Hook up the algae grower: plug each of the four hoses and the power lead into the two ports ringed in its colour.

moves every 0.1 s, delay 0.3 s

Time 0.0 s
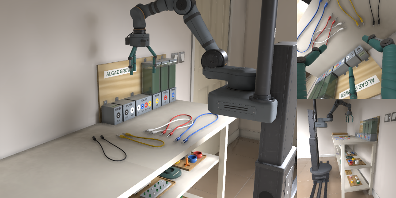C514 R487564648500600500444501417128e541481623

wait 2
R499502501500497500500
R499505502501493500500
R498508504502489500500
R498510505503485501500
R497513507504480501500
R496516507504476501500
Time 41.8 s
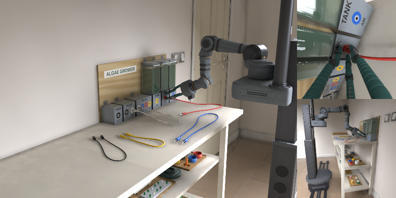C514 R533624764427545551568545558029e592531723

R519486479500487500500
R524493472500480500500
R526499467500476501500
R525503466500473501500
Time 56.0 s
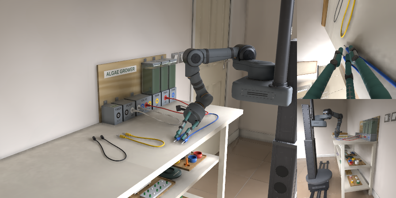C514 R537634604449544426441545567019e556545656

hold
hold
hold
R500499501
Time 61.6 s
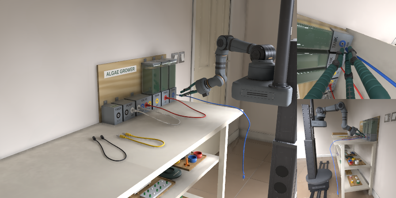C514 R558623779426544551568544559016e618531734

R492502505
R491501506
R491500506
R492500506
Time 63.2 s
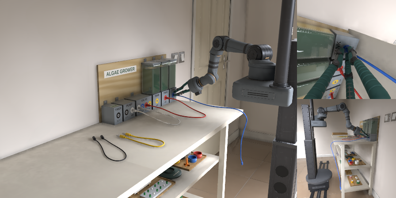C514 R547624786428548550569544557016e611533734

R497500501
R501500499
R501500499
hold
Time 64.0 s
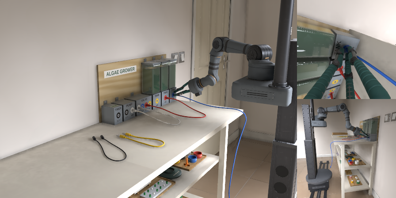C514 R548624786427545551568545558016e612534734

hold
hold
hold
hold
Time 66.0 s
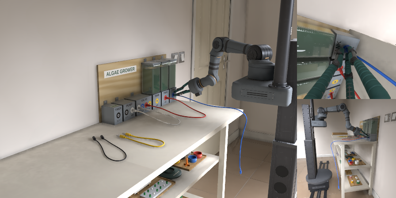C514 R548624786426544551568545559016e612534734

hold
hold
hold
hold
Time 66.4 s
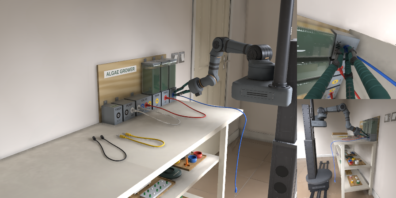C514 R548624786426544551568545559016e612534734

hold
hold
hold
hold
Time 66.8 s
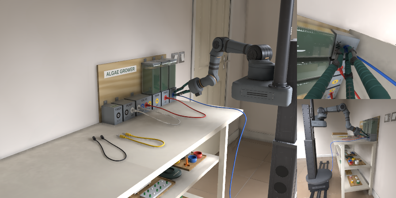C514 R548624786426544551568545559016e612534734

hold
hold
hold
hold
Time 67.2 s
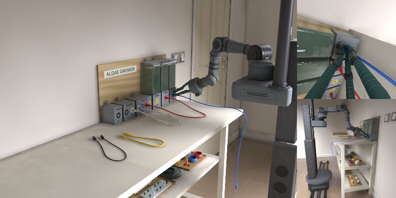C514 R548624786426544551568545559016e612534734

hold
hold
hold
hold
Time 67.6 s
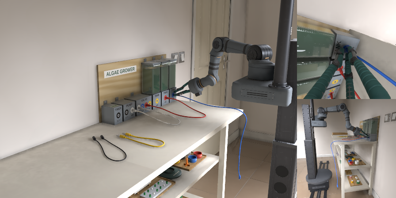C514 R548624786426544551568545559016e612534734

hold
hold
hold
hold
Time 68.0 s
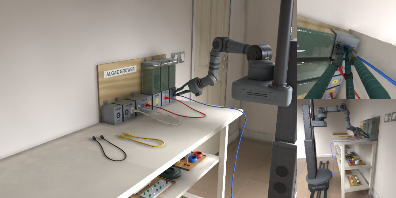C514 R548624786426544551568545559016e612534734

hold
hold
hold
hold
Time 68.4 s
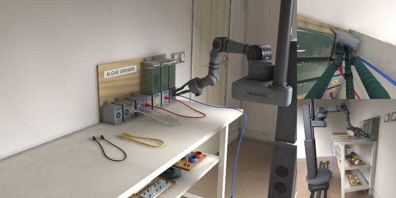C514 R548624786426544551568545559016e612534734

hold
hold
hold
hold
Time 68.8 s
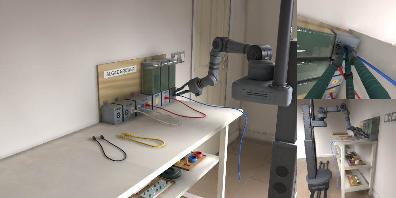C514 R548624786426544551568545559016e612534734

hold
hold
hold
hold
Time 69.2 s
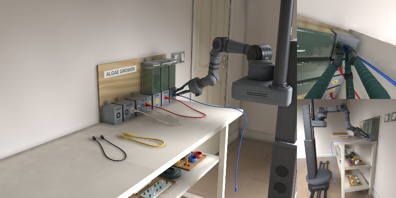C514 R548624786426544551568545559016e612534734

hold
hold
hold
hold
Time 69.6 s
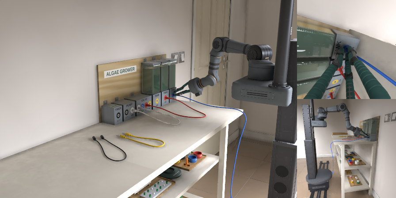C514 R548624786426544551568545559016e612534734

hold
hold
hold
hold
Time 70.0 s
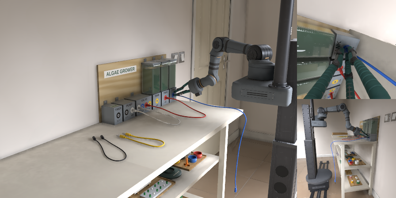C514 R548624786426544551568545559016e612534734

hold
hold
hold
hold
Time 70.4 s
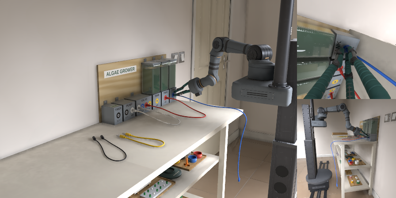C514 R548624786426544551568545559016e612534734

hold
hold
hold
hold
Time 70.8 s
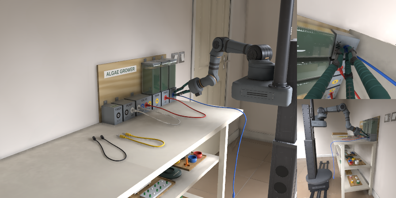C514 R548624786426544551568545559016e612534734

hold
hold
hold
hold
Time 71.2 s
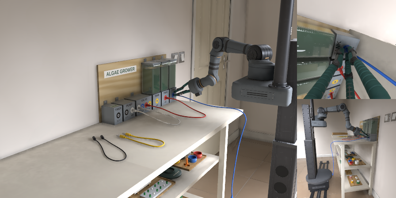C514 R548624786426544551568545559016e612534734

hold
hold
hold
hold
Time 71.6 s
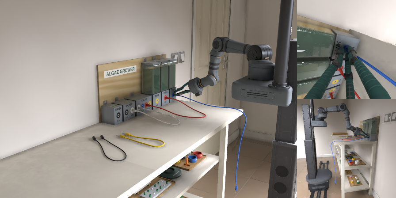C514 R548624786426544551568545559016e612534734

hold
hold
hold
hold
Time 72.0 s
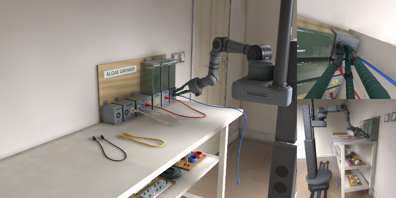C514 R548624786426544551568545559016e612534734

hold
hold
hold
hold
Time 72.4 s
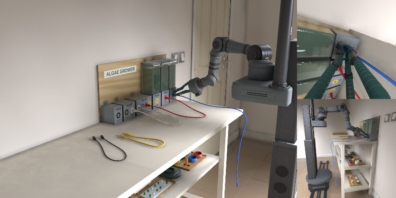C514 R548624786426544551568545559016e612534734

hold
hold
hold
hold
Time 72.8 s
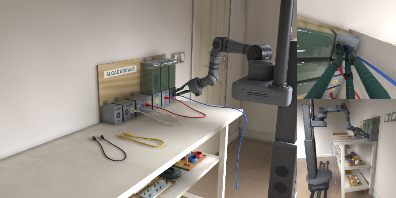C514 R548624786426544551568545559016e612534734

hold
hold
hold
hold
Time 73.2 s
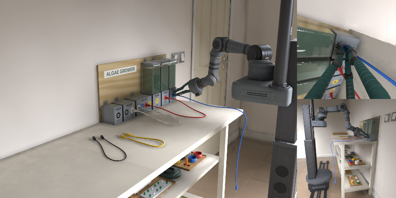C514 R548624786426544551568545559016e612534734

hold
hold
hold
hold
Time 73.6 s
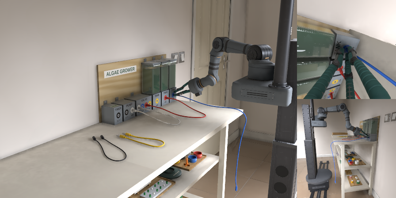C514 R548624786426544551568545559016e612534734

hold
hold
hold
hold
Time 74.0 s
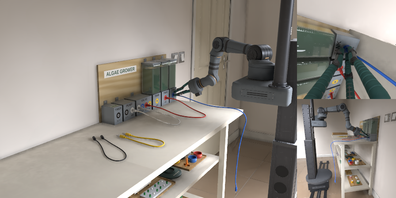C514 R548624786426544551568545559016e612534734

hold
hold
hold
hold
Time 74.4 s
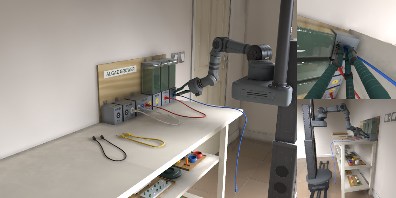C514 R548624786426544551568545559016e612534734

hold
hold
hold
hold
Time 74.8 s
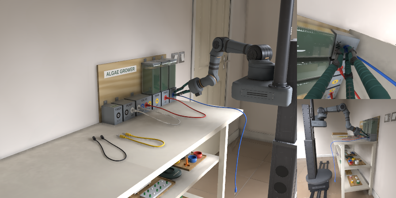C514 R548624786426544551568545559016e612534734

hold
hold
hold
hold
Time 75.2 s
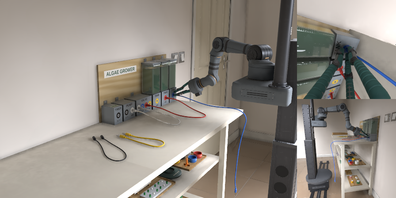C514 R548624786426544551568545559016e612534734

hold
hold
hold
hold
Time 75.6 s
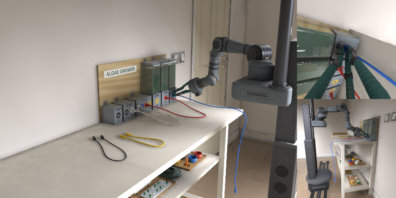C514 R548624786426544551568545559016e612534734

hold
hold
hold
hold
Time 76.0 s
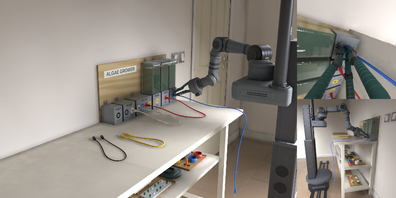C514 R548624786426544551568545559016e612534734

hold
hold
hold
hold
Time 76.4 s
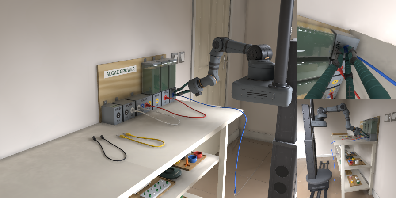C514 R548624786426544551568545559016e612534734

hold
R501500499499500500513
hold
R501500499500500500500
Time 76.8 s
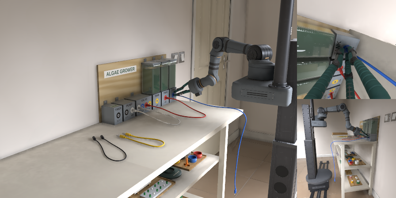C514 R548624786426544551568545559016e612534734

hold
hold
R503494499
R507487496
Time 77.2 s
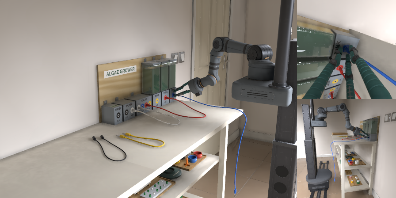C514 R548624786426545551568545558029e612534734

R512480492499499499500
R516475488498498498500
R527471481497497495500
R538468473495496492500
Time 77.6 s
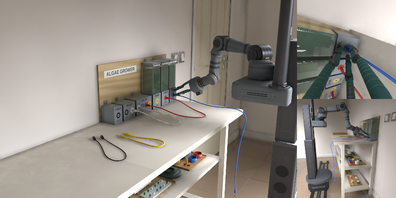C514 R550620785427545551568545558030e614528733

R543471470494495491500
R541477471495495492500
R532484478496496494500
R520490485497497497500
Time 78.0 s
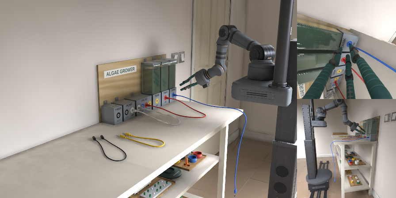C514 R563607776429554545569542559030e625508728

R510495492
hold
hold
R500500501500500499500
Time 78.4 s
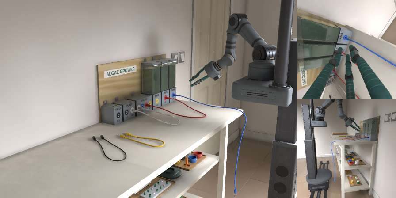C514 R575601768431561539569540560030e634499723

hold
hold
hold
B500505500
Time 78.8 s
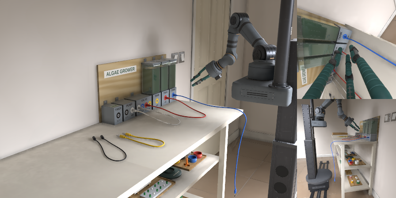C514 R575601767431561539570540560030e634498723

B500516500
B500528500
B500540500
B500550500
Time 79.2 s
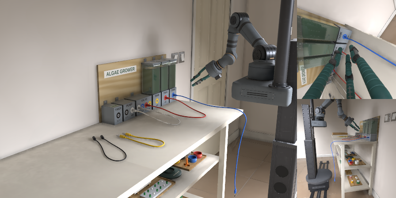C514 R575601767431561539569540560030e632498720

B501557500
B501561500
B500564500
B500564500
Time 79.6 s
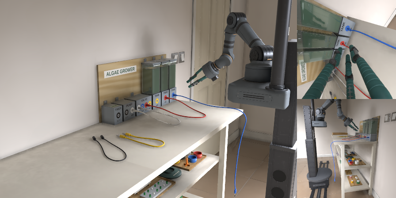C514 R564601751431561539569540560030e620498704

B500560500
B500553500
B501546500
B501536500
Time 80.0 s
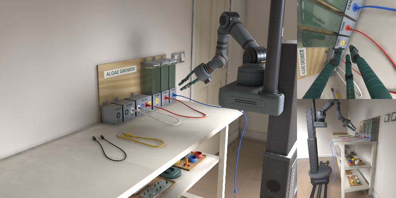C514 R548601728431561539570539560030e605498681

B500525500
B499511500
hold
hold
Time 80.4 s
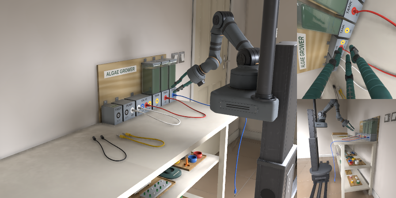C514 R537601713432562539570539560030e595498668

hold
hold
hold
hold
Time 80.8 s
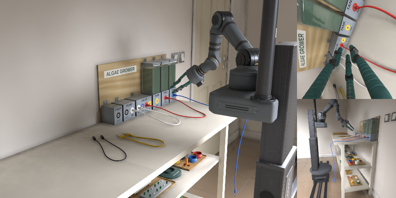C514 R537601713431561539570540560030e595498668

hold
hold
hold
R501500500
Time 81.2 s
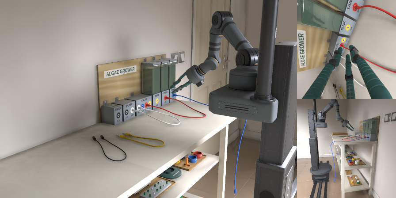C514 R537601712431561539570540560030e595498667

R506501506499503499500
R519504516497509499500
R536508528495516498500
R555511537493524497500
